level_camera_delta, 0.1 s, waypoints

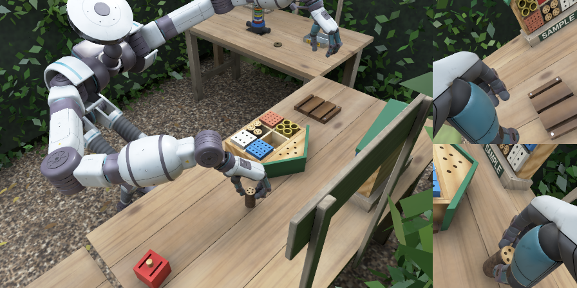R 49 858 691, 0 100 0, 100 0 -2, 27, tips 22 35 153, 30 82 154, 6 82 154. L 410 697 1321, 0 100 0, -68 0 73, 51, tips 21 -23 153, 30 -94 155, 6 -94 154. Camera 940, -5 68 73, 100 7 0

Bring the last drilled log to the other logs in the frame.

R500460501500500500485t501516495i500491498m500494498 L499500500t500500500i500500500m500500500
